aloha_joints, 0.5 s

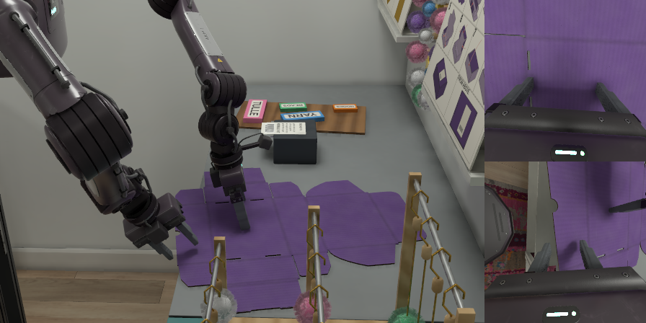R joints 49 43 -124 108 16 -45 8, 329 -82 18, 48 28 -83, 86 4 51, 50. L joints 65 16 -111 76 -50 -28 147, 464 49 17, 22 0 -98, 0 -100 0, 110. Torso joints 850. Base. Camera 385 -1223 767, 6 89 -44, 100 -7 -2
[1.136, 0.276, -1.936, 1.328, -0.878, -0.481, 2.572, 1.00, 0.861, 0.755, -2.164, 1.879, 0.282, -0.784, 0.144, 0.45, 0.850, 0.000, 0.000, 0.000]

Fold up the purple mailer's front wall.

[1.124, 0.268, -1.943, 1.307, -0.866, -0.472, 2.562, 1.00, 0.900, 0.802, -2.081, 1.934, 0.104, -0.787, 0.226, 0.45, 0.849, 0.000, 0.000, -0.001]
